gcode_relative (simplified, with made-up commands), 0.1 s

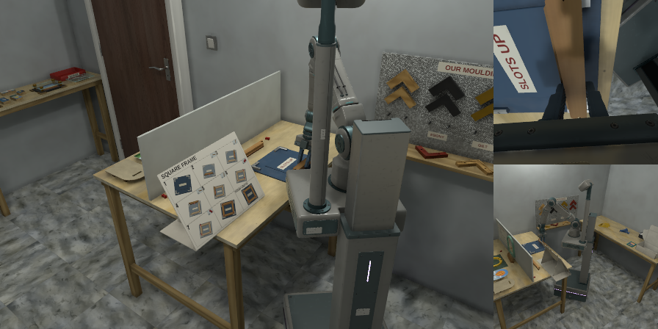R 447 104 52, -17 23 -96, -65 -76 -7, 28. Base. Camera -1147 395 972, 87 -2 -50, -4 -100 -4

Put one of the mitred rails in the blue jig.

G91 G1 X-0.2 Y-0.6 Z-0.7 A0.0 B0.0 C0.0 S0.0
